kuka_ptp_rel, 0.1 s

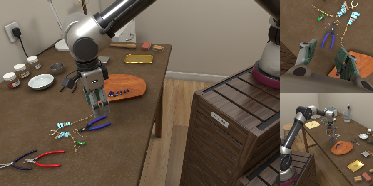R joints -78 50 69 0 61 -8, 476 590 95, 0 -1 -100, 100 -7 0, 66. Camera -24 717 520, 68 -39 -61, -53 -85 -4

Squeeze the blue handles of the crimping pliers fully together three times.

PTP_REL {A1 -0.02, A2 0.05, A3 -0.10, A4 0.00, A5 0.28, A6 -0.08}
